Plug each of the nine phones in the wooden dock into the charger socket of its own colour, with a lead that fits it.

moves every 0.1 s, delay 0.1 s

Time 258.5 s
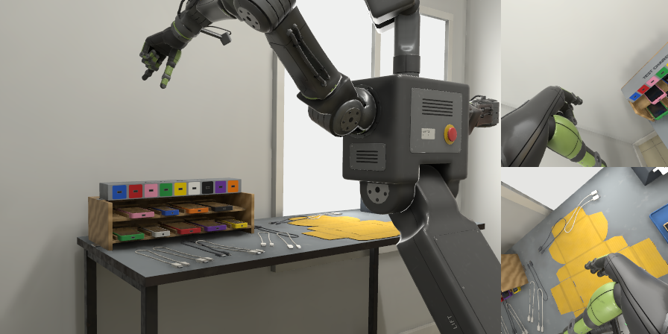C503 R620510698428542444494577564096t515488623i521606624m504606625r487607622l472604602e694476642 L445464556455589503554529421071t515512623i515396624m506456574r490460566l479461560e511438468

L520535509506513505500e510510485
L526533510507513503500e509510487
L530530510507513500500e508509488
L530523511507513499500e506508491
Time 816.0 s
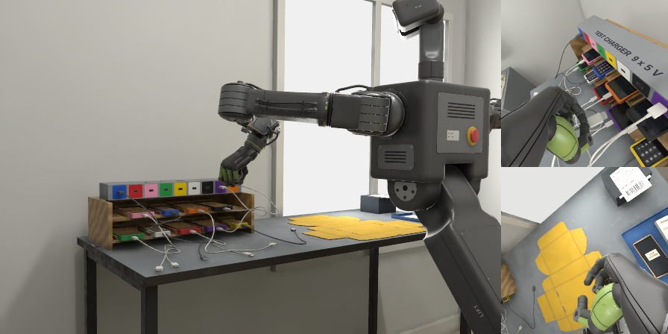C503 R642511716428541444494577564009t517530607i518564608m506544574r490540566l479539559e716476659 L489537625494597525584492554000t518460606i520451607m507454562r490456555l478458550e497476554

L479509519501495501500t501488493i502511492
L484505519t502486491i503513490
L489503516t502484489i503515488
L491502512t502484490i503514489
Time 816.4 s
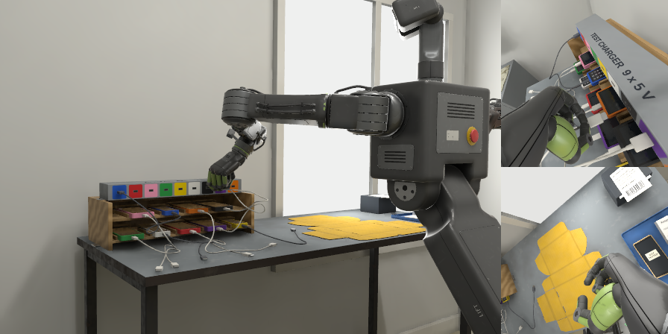C503 R642511717428541444494577564009t517530607i518564608m506544574r490540566l479539559e716476659 L480541633492597525580492560000t518460606i520451607m507454562r490456555l478458550e498479561

L495500506t501489493i502510493
Lt501489494
hold
hold
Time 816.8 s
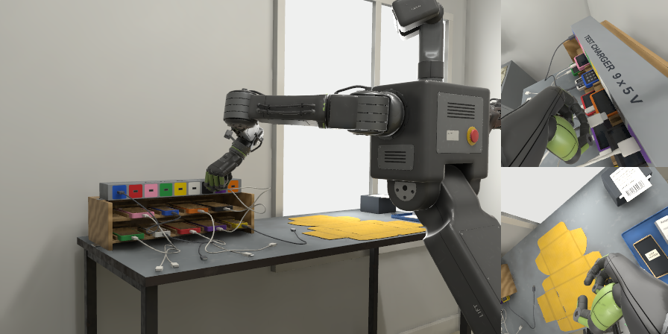C503 R642511716428541444494577564009t517530607i518564608m506544574r490540566l479539559e716476659 L478541636492597525580492560000t518460606i520451607m507454562r490456555l478458550e500480564

hold
hold
hold
hold
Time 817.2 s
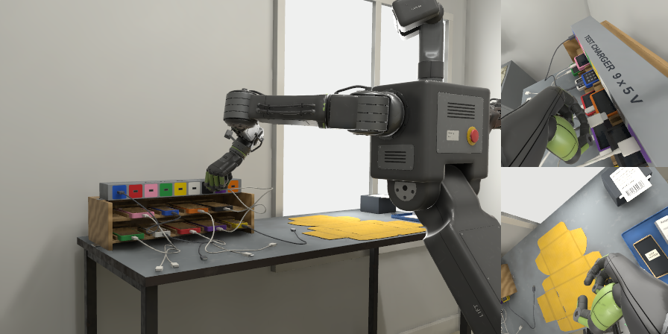C503 R642511716428541444494577564009t517530607i518564608m506544574r490540566l479539559e716476659 L478541636492596525580492559000t518460606i520451607m507454562r490456555l478458550e499480564

L497499502505500498500
L494499506509500496500
L494499506509500496500
L495498504507500497500
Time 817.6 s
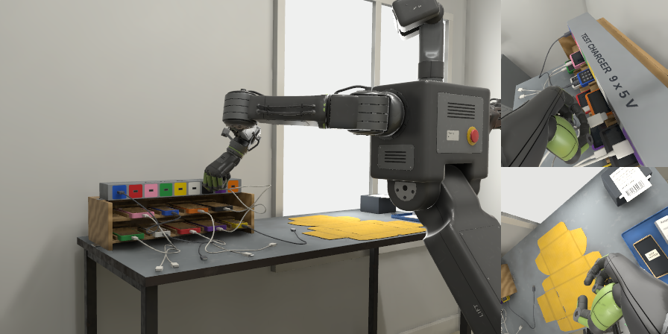C503 R642511716428541444494577564009t517530607i518564608m506544574r490540566l479539559e716476659 L477541638495594533579484559000t518460606i520451607m507454562r490456555l478458550e499480562

L497498502504500498500
L499499500502500500500
hold
L500499498
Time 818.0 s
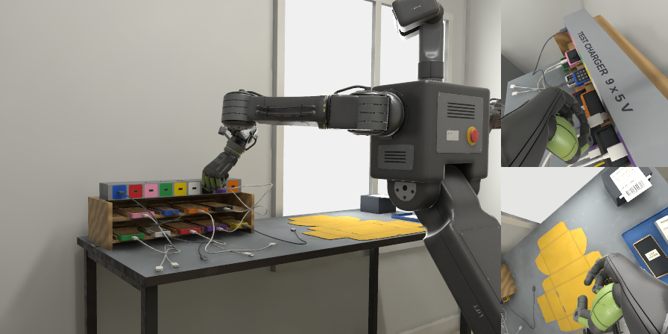C503 R642511716428541444494577564009t517530607i518564608m506544574r490540566l479539559e716476659 L476541640497593538579479558000t518460606i520451607m507454562r490456555l478458550e498481561

hold
hold
hold
hold
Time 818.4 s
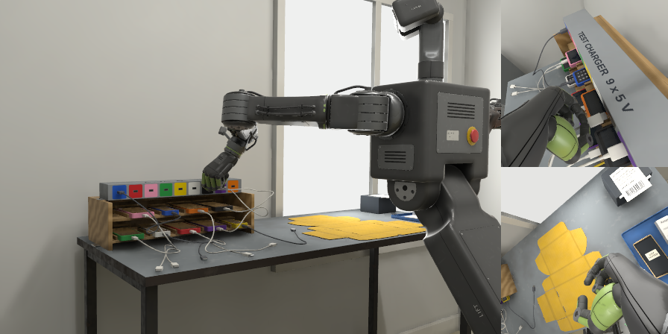C503 R642511716428541444494577564009t517530607i518564608m506544574r490540566l479539559e716476659 L476541639497593538579479558000t518460606i520451607m507454562r490456555l478458550e498481561

hold
hold
hold
hold
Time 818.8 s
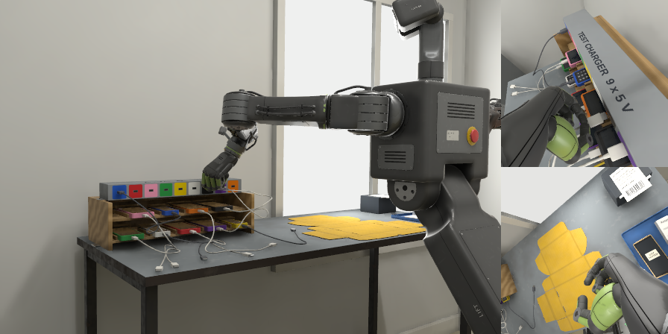C503 R642511716428541444494577564009t517530607i518564608m506544574r490540566l479539559e716476659 L476541639497593538579479558000t518460606i520451607m507454562r490456555l478458550e498481561

hold
hold
hold
hold
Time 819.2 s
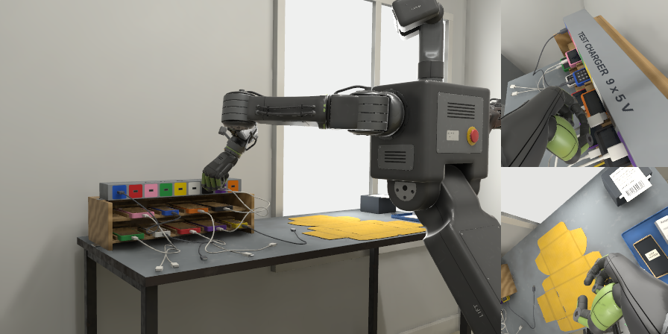C503 R642511716428541444494577564009t517530607i518564608m506544574r490540566l479539559e716476659 L476541639497593538579479558000t518460606i520451607m507454562r490456555l478458550e498481561

hold
hold
hold
hold
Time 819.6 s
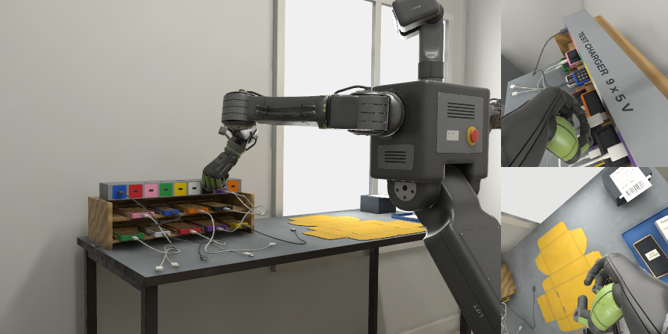C503 R642511716428541444494577564009t517530607i518564608m506544574r490540566l479539559e716476659 L476541639497593538579479558000t518460606i520451607m507454562r490456555l478458550e498481561

hold
hold
hold
L499499500500501499500
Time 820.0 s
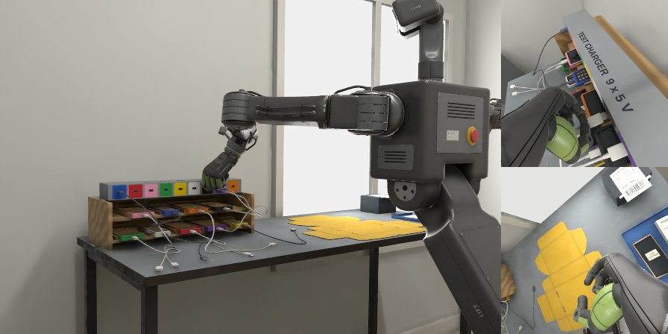C503 R642511716428541444494577564009t517530607i518564608m506544574r490540566l479539559e716476659 L476541639497593538579479558000t518460606i520451607m507454562r490456555l478458550e498481561

L497499502
L497499503500500501500
hold
L499499501500499500500t501488493i502511492l500501501
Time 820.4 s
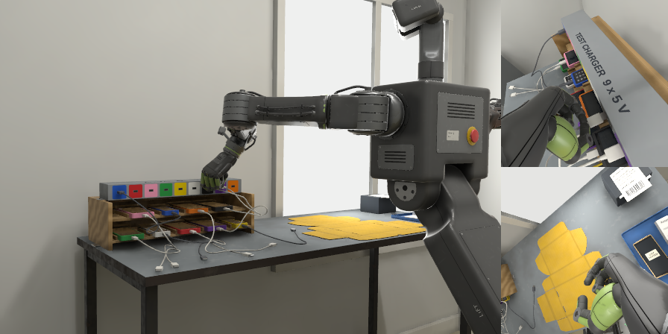C503 R642511716428541444494577564009t517530607i518564608m506544574r490540566l479539559e716476659 L475541641497593537580480557000t518460606i520451607m507454562r490456555l478458550e499481562

L498499502501498499500t502486491i503513490
L498499502501499499500t502484490i503515489
Lt503482488i504517487
Lt503480486i504518485
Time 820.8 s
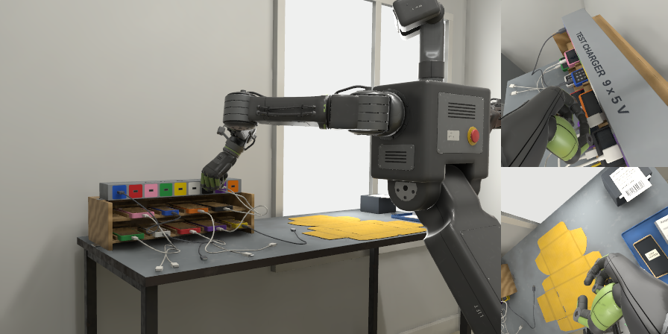C503 R642511716428541444494577564009t517530607i518564608m506544574r490540566l479539559e716476659 L475541641497593538578479558000t518460606i520451607m507454562r490456555l478458551e499481562

Lt504478484i505520483
Lt504476482i505521481
L497499503501500499500t504475481i506522480
L496499505
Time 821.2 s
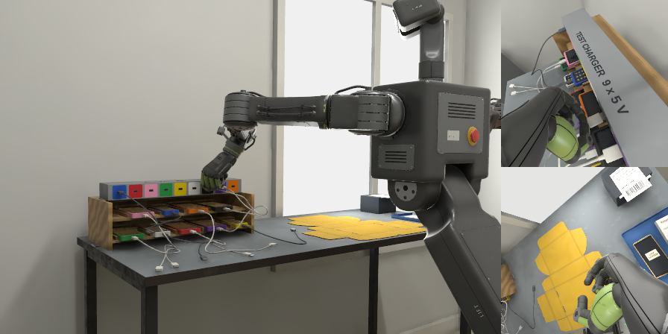C503 R642511716428541444494577564009t517530607i518564608m506544574r490540566l479539559e716476659 L475541641498592538578478558000t518459606i520451607m507454562r490456555l478458551e499481563

L496498506502499498500
L495498506502498498500
L494498507501498501500t504475480i506524478
L495498507499498503500
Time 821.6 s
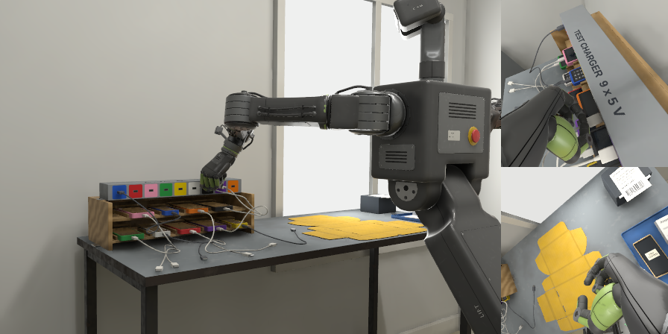C503 R642511716428541444494577564009t517530607i518564608m506544574r490540566l479539559e716476659 L475541642499592539577476559000t518460607i519450608m507454562r490456555l478458551e499482564

L494498508500498502500
L493499509501498500500
hold
hold
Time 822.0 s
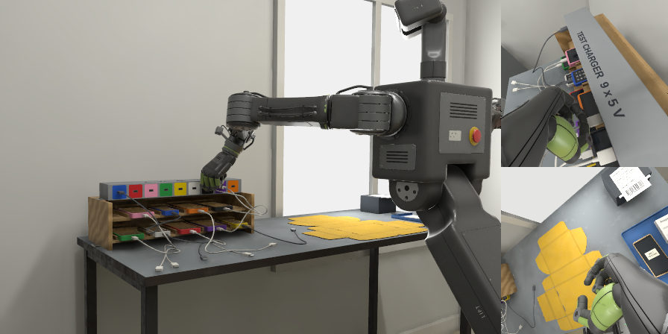C503 R642511715428541444494576564009t517530607i518564608m506544574r490540566l479539559e715476659 L474541642496592538575478562000t518459607i519450608m507454562r490456555l478458551e500482566

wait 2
L495499506501501500500
L497499503501503500500
L498499501501504499500
L499499500500503499500r500501500
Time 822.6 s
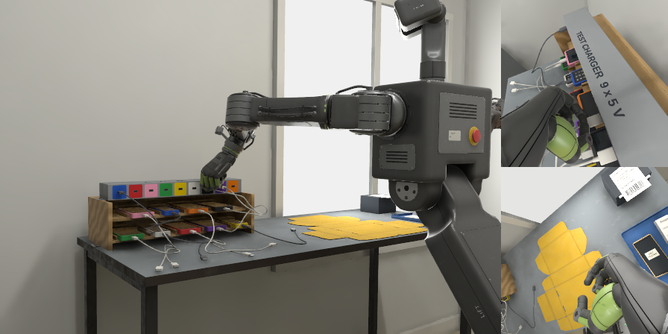C503 R642511716428541444494576564009t517530607i518564608m506544574r490540566l479539559e716476659 L474541642497592538577478560000t518459607i519450608m507454562r490456555l478458551e500482565

L499499500500502500500t503482487i504516485m500501503r500502502l501500501
Lt501498497i500498496m500501504r500501503l501501503
Lt500512499i498485499m500502510r500502508l501503506
L499499500t500515501i498483500m500501505r500501505l501502507
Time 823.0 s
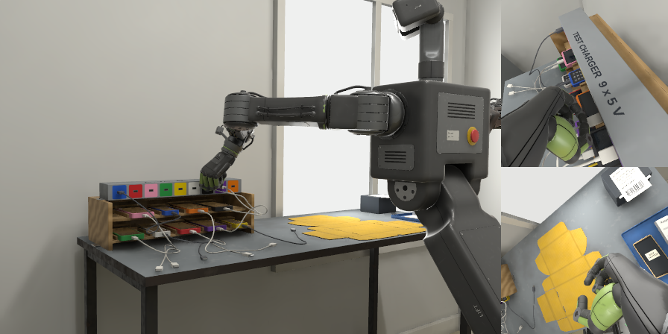C503 R642511716428541444494577564009t517530607i518564608m506544574r490540566l479539559e716476659 L474541643498592539579477558000t518459605i519447607m507455566r490458558l478459553e499481563

Lt500516503i498484502l500501505
Lt500511502i499494501m499500504r500500502
Lt500502500i500500501l500500501
Lt500498499i500502500r500500502
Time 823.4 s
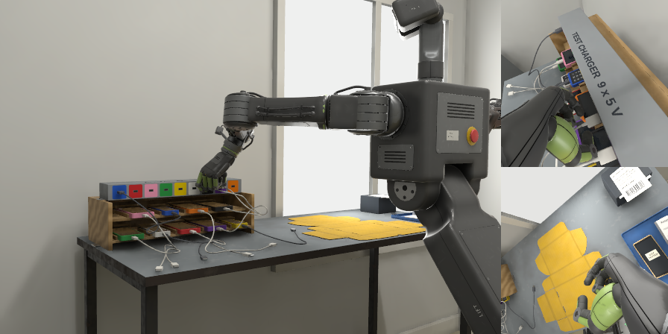C503 R642511716428541444494577564009t517530607i518564608m506544574r490540566l479539559e716476659 L474541643498592539578477558017t517475607i517431608m506457571r490459563l478461559e499481563

L501495497r500500502
L502491495t500498500
L506491489500501500500i500501500r500501501
L509493484500502500500t500499500
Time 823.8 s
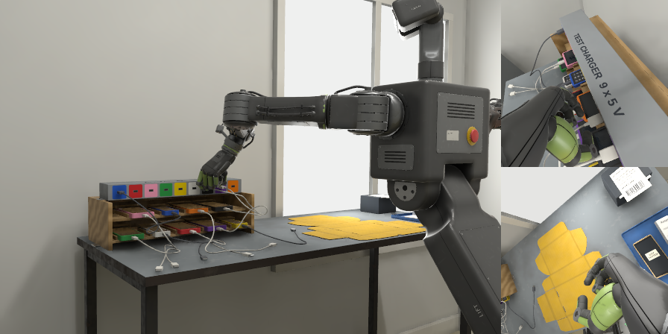C503 R642511716428541444494577564009t517530607i518564608m506544574r490540566l479539559e716476659 L475539642498592539578477558014t517474606i517433608m506457574r490459565l479461559e499481562

L506496488
hold
L500499499
hold
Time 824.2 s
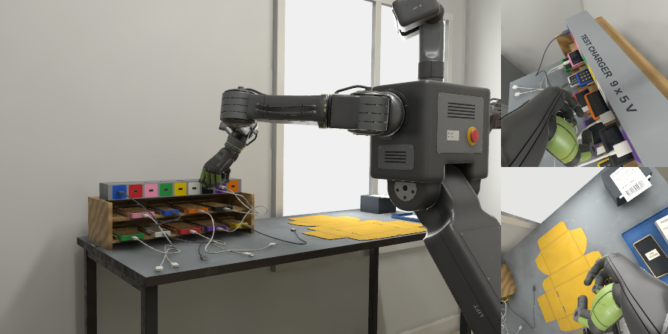C503 R642511716428541444494577564009t517530607i518564608m506544574r490540566l479539559e716476659 L477537638499592539579477556013t517473606i517433608m506457574r490460566l479461559e498480558

L501499498e500497499
L506496490e499495494
L511493481
L515488476
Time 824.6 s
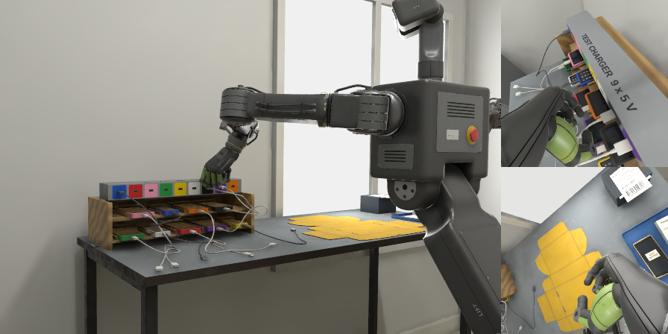C503 R642512716428541444494577564009t517530607i518564608m506544574r490540566l479539559e716477659 L479537635499592539580477556013t517473606i517433608m506457574r490460566l479461559e497478554

L515480477t500502500i500499500
L512477480
L509473485t500501500
L507472488
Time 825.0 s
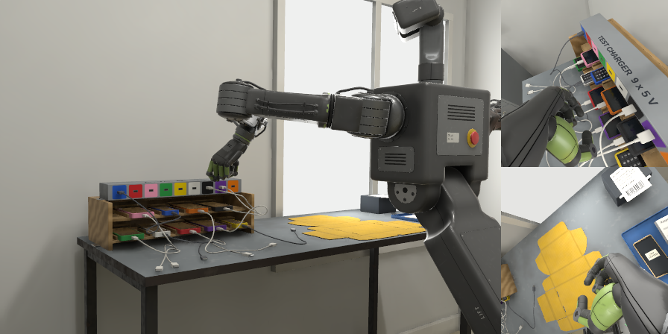C503 R642511716428541444494577564009t517530607i518564608m506544574r490540566l479539559e716477659 L485530627499592539580477556015t517474606i517432608m506457574r490460566l479461559e496475548

L506476490
L503485494
hold
hold
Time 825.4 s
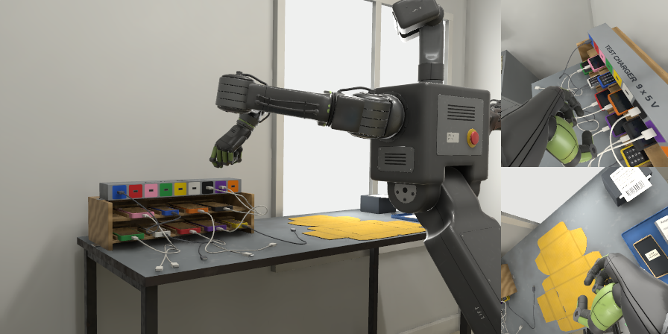C503 R642511716428541444494577564009t517530607i518564608m506544574r490540566l479539559e716477659 L487520623499592539580477556015t517474606i517432608m506457574r490460566l479461559e496472545

hold
hold
hold
B499502497
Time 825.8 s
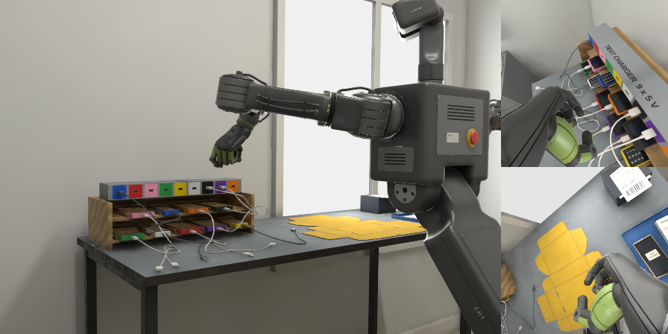C503 R642511716428541444494577564009t517530607i518564608m506544574r490540566l479539559e716477659 L487520623499592538580477556015t517474606i517432608m506457574r490460566l479461559e496472545

B497509489
B494520478
B491530467
B488539457
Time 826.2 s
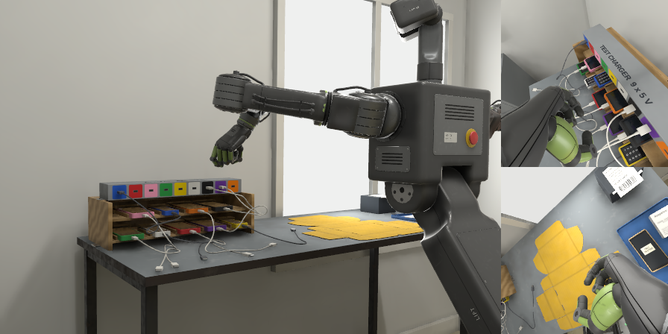C503 R646512711425541448497577564009t517530607i518564608m506544574r490540566l479539559e717477652 L487520626501592538582478552015t517474606i517432608m506457574r490460566l479461559e493472545

B486547448
B485553440
B484558435
B483561431
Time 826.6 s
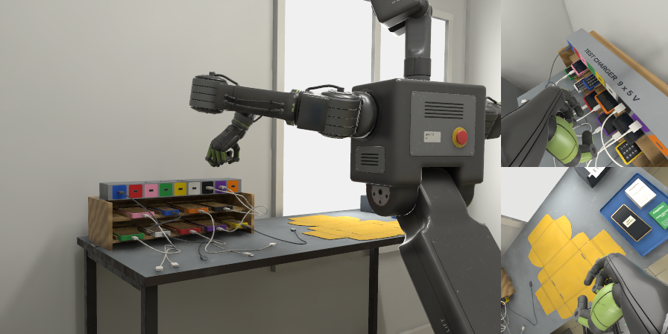C503 R656511687418541461508576564009t517530607i518564608m506544574r490540566l479539559e716477621 L485520630507592538590477538015t517474606i517432608m506457574r490460566l479461559e479472550

B483563429
B483563429
B483561431
B484558435
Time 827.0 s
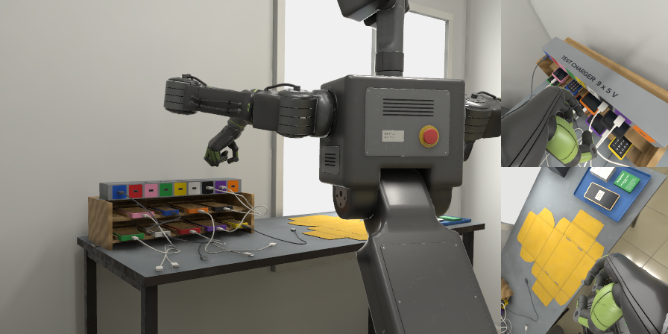C503 R664511652411541482524577560009t517530607i518564608m506544574r490540566l479539559e705477569 L484520638516592535596477515015t517474606i517432608m506457574r490460566l479461559e457472564

B486553441
B487545449
B489537457
B491529467
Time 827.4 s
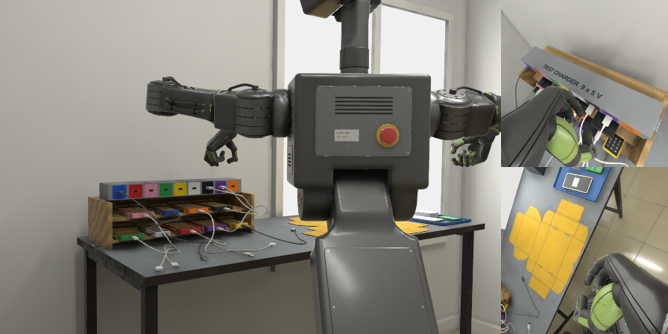C503 R663511629409542497533576555009t517530607i518564608m506544574r490540566l479539559e691477539 L484520644522592532597477499015t517474606i517432608m506457574r490460566l479461559e446472575

B494519478
B497509490
hold
hold
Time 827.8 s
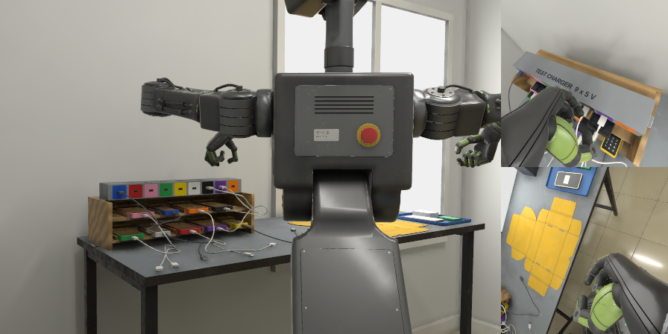C503 R663511623409542501535576554009t517530607i518564608m506544574r490540566l479539559e687477532 L484520645523592531597477495015t517474606i517432608m506457574r490460566l479461559e443472578

hold
hold
hold
hold
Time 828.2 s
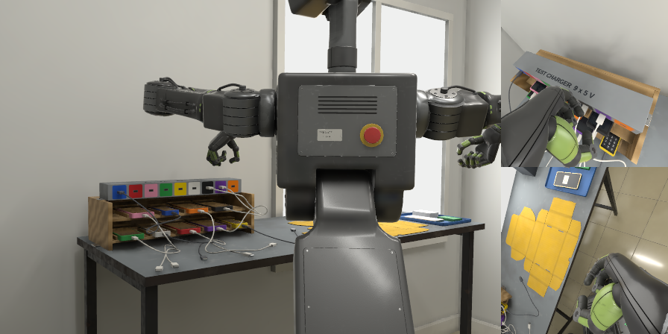C503 R664511623409541501535577554009t517530607i518564608m506544574r490540566l479539559e687477532 L485520645523592531597478495015t517474606i517432608m506457574r490460566l479461559e443472578

hold
hold
L506504491501502501500
L513510483502504502500
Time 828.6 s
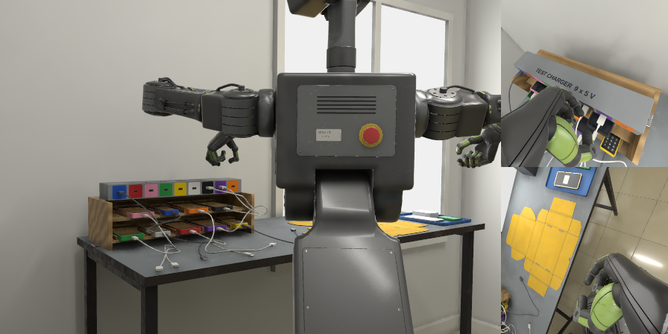C503 R664511623409541501535577554009t517530607i518564608m506544574r490540566l479539559e687477532 L486521644523592531597478494015t517474606i517432608m506457574r490460566l479461559e443472577

L517514476502506502500
L521517472502508502500
L527522466503509503500
L533526460504511504500
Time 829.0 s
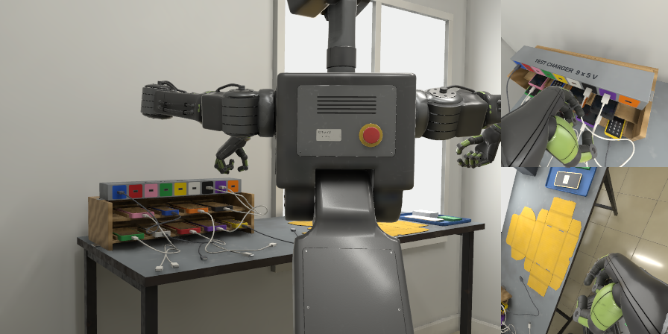C503 R664511623409541501535577554009t517530607i518564608m506544574r490540566l479539559e687477532 L496529632522592532597483482015t517474606i517432608m506457574r490460566l479461559e443475578

L536528457504512504500
L535529457504512504500
L532534460505512504500e528509525
L528541465505512503500e533512526
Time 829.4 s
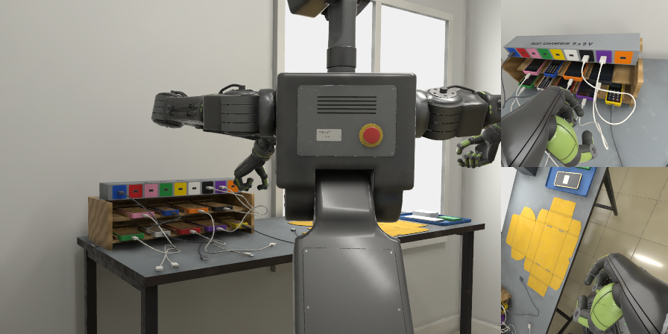C503 R664511623409541501535577554009t517530607i518564608m506544574r490540566l479539559e687477532 L511543614522591535593492464015t517474606i517432608m506457574r490460566l479461559e452480587

Re500501500 L520546474504511502500e530524520
L512548482504510502500e523532513
L507541487504509502500
L505531490503507501500
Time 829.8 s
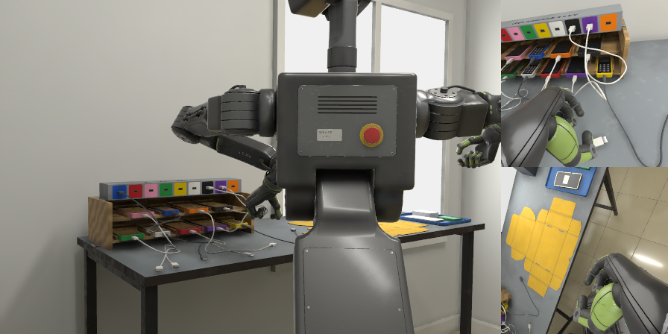C503 R664511623409541501535577554009t517530607i518564608m506544574r490540566l479539559e687477532 L518561606524590537587497451015t517474606i517432608m506457574r490460566l479461559e462489593

L504523493502505501500
L503517495501503501500
L501509497501502500500
L500502498
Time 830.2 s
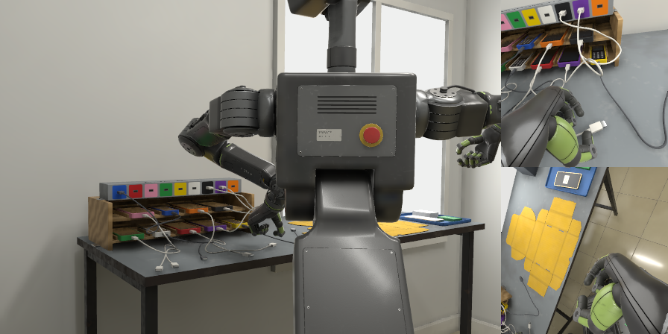C503 R664511623409541501535577554009t517530607i518564608m506544574r490540566l479539559e687477532 L520571603525589538583500445015t517474606i517432608m506457574r490460566l479461559e467498595

hold
L499499499
L499500500499500501500
L500502502495499503500
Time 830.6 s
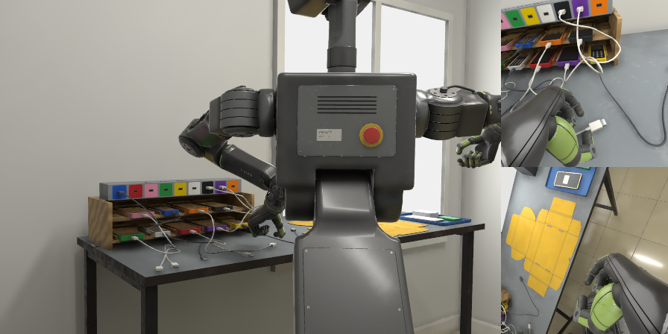C503 R664511623409541501535577554009t517530607i518564608m506544574r490540566l479539559e687477532 L520571603525589538583500444015t517474606i517432608m506457574r490460566l479461559e467498595

L502504504491498505500
L502506505489499507500
L502507506488499508500
L502508505489499507500
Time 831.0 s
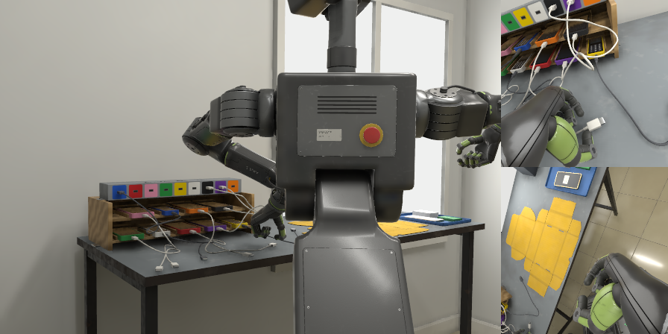C503 R664511623409541501535577554009t517530607i518564608m506544574r490540566l479539559e687477532 L521574605515596523584500446015t517474606i517432608m506457574r490460566l479461559e471497596

L502509504491499506500
L501509502495499504500
L499509500
L499507499
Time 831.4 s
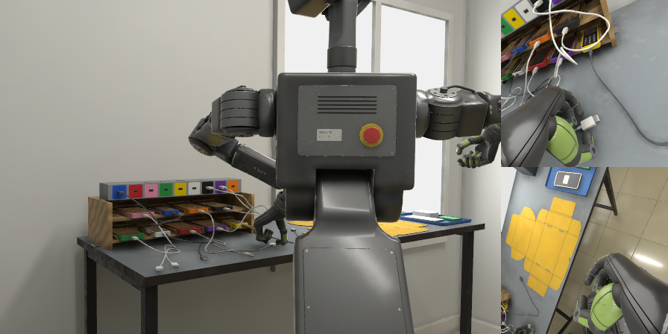C503 R664511623409541501535577554009t517530607i518564608m506544574r490540566l479539559e687477532 L521579606509599515585500447015t517474606i517432608m506457574r490460566l479461559e474498597

L499506499
hold
hold
Lt500501501
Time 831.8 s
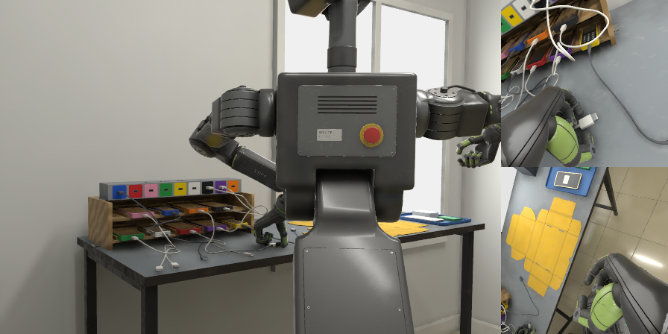C503 R664511623409541501535577554009t517530607i518564608m506544574r490540566l479539559e687477532 L521580606509598515585500447014t517474605i517432608m506457574r490460566l479461559e474499597

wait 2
Lt500501502
L499501499t500496501i500505500
hold
Li500505500
L498501499500500500500i501505500
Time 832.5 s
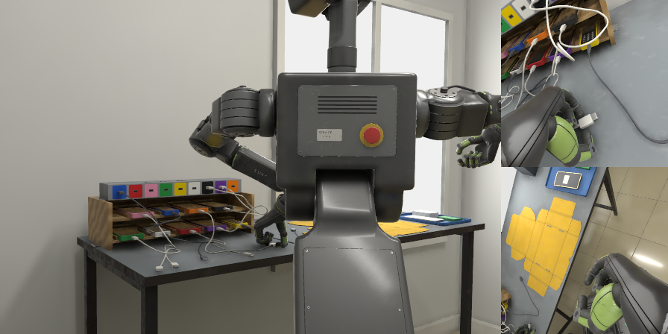C503 R664511623409541501535577554009t517530607i518564608m506544574r490540566l479539559e687477532 L522580606509598515585500447011t517472606i518436608m506457574r490460566l479461559e474499597

Lt501497500i501505500
Lt500497500i500505500
Lt500496500i500505500
L498501499i500505500
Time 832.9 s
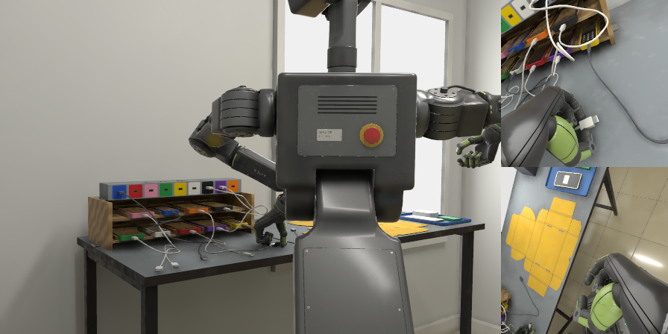C503 R664511623409541501535577554009t517530607i518564608m506544574r490540566l479539559e687477532 L522580606509598515585500447006t517470606i518440608m506457574r490460566l479461559e474499597

Lt500499499i500502498
Lt501495497i501506496m500500497r500499498l500499498
Lt501491495i502509494r500500497l501500497
Lt501491496i502510495m500500497l501499497
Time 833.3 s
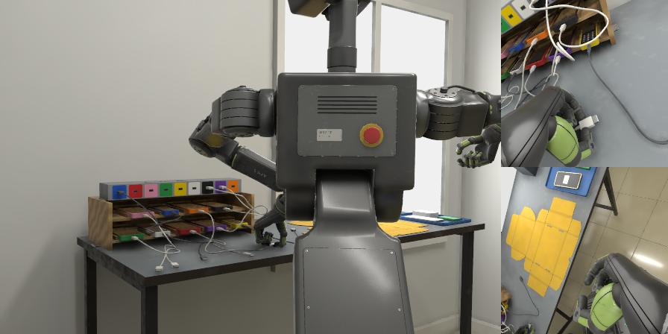C503 R664511623409541501535577554009t517530607i518564608m506544574r490540566l479539559e687477532 L522580606509598515585500447004t518468606i518441607m506457573r490459565l478461558e474499597

Lm500500497r500500497l501499498
L498497499m500500497r500500497l500500498
L498493499t500492496m500500497l500500498
L499489500t500494497i502509495m500500497r500500497l500500498
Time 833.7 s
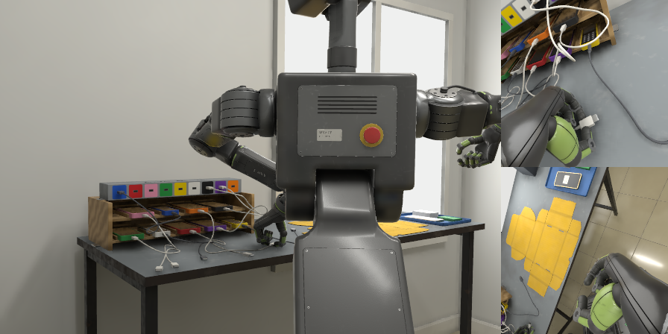C503 R664511623409541501535577554009t517530607i518564608m506544574r490540566l479539559e687477532 L521579606509598515585500447004t518467606i518441608m506457569r491460561l479460555e474498597

L499487499t499497498i501506497m501500497l500499498
L499485499t499498498i500505497m501500497r499499497l500499498
L500484499i500505497m500500497l500499498
L499489500m500499498l500499498
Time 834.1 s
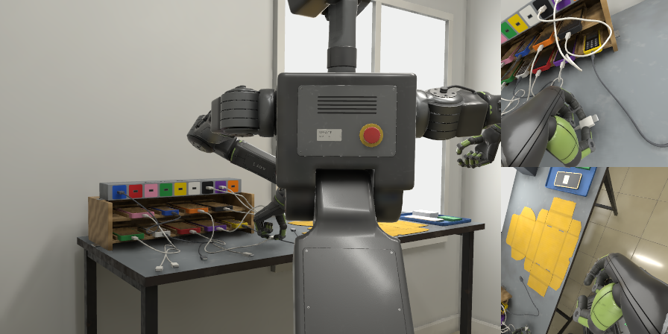C503 R664511623409541501535577554009t517530607i518564608m506544574r490540566l479539559e687477532 L521572606509598515585500447004t518467606i518440608m507457565r490459558l479459552e473494597

Lr500499499
L499500499
hold
Lm500499499r500499499
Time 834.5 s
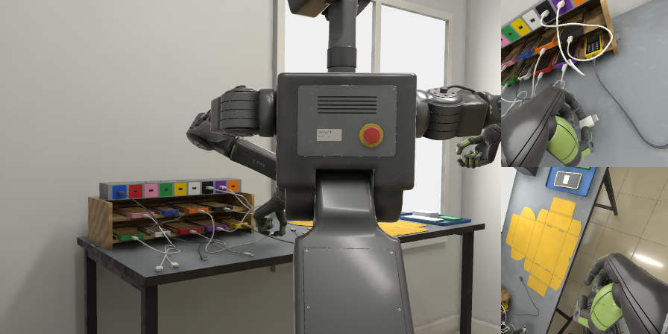C503 R664511623409541501535577554009t517530607i518564608m506544574r490540566l479539559e687477532 L521572606509598515585500447004t518467606i518440608m507456563r490458557l478458551e472494597

L499499499
L499493498500497500500t500495497i502509495m500500501r500499500
L500482498500493500500t500491495i502512493m500500501e506488503
L501472498500490500500e510476505
Re500500501 L501466498500487500500t500489495i503514493m500500499e513466505
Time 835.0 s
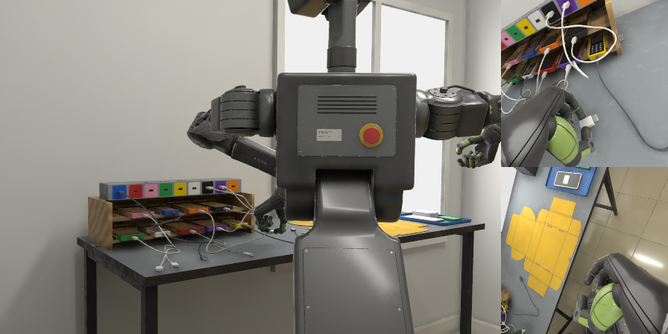C503 R664511623409541501535577554009t517530607i518564608m506544574r490540566l479539559e687477532 L521568605508598515587500451005t518467606i518440608m507455564r490457556l478458551e473492598

L499462502500482500500t500487494i503516492e514459503
L496459510500477500500t501485492i503518490r500499499e512451499
L491462520500473501500t502482490i501519487e508455496
L485469530501471501500e505464494
